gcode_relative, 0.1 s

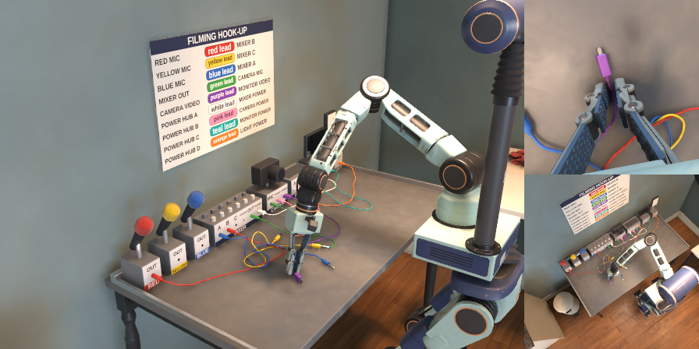R 399 331 28, 8 25 -97, 43 87 26, 14. Base. Camera -370 1453 899, 57 -73 -39, -79 -61 -3

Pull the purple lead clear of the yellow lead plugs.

G91 G1 X0.0 Y0.3 Z-0.7
